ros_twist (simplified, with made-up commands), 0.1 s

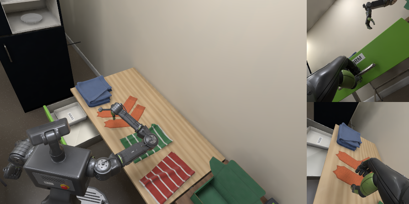R 504 -148 1009, 0 0 -100, 96 29 0, 37, tips 15 21 124, 21 73 125, 4 72 125, -12 73 121, -28 75 109. L 417 334 707, 59 -57 -57, -40 41 -82, 0, tips 15 -40 124, 21 -54 125, 5 -53 125, -12 -57 122, -28 -55 109. Base. Camera -447 -412 2217, 70 0 -72, 14 -98 14

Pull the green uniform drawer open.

right_twist: {linear: {x: 0.000, y: 0.000, z: 0.000}, angular: {x: 0.00, y: 0.00, z: 0.00}}
right_gripper: {position: 0.037}
right_thumb: {thumb_x: 0.000, thumb_y: 0.000, thumb_z: 0.000}
right_index: {index_x: 0.000, index_y: 0.000, index_z: 0.000}
right_middle: {middle_x: 0.000, middle_y: 0.000, middle_z: 0.000}
right_ring: {ring_x: 0.000, ring_y: 0.000, ring_z: 0.000}
right_little: {little_x: 0.000, little_y: 0.000, little_z: 0.000}
left_twist: {linear: {x: -0.015, y: 0.020, z: 0.000}, angular: {x: 0.00, y: 0.00, z: 0.00}}
left_gripper: {position: 0.000}
left_thumb: {thumb_x: 0.000, thumb_y: 0.000, thumb_z: 0.000}
left_index: {index_x: 0.000, index_y: 0.000, index_z: 0.000}
left_middle: {middle_x: 0.000, middle_y: 0.000, middle_z: 0.000}
left_ring: {ring_x: 0.000, ring_y: 0.000, ring_z: 0.000}
left_little: {little_x: 0.000, little_y: 0.000, little_z: 0.000}
cmd_vel: {linear: {x: 0.000, y: 0.000}, angular: {z: 0.00}}
